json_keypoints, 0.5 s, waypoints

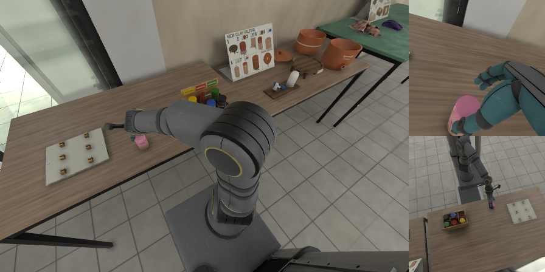R 480 161 110, 20 36 -91, 87 -49 0, 65, tips 13 0 105, 18 78 105, 3 78 105. Base. Camera 3 122 595, 52 -30 -80, -50 -86 0
{"arm": {"points": [456.3, 117.8, 218.8, 443.1, 181.9, 109.6, 517.6, 140.4, 109.6], "thumb": [12.8, 0.1, 104.7], "index": [18.0, 78.1, 105.3], "middle": [3.2, 77.9, 105.3]}, "base": [0.0, 0.0, 0.000]}

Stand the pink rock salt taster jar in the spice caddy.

{"arm": {"points": [455.9, 117.7, 193.1, 449.2, 178.3, 84.0, 510.7, 144.1, 83.9], "thumb": [12.9, 6.5, 104.8], "index": [18.0, 71.2, 105.3], "middle": [3.2, 71.4, 105.4]}}
